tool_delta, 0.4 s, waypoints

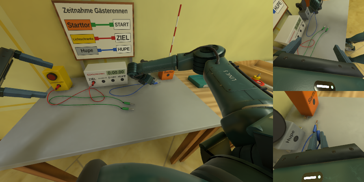R 107 338 530, 60 63 49, 63 1 -78, 12. L -295 152 255, 65 61 46, 27 38 -89, 110. Base. Camera 397, 0 62 78, 100 0 0

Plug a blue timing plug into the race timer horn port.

R466463417539498466488 L500500500 B500500500
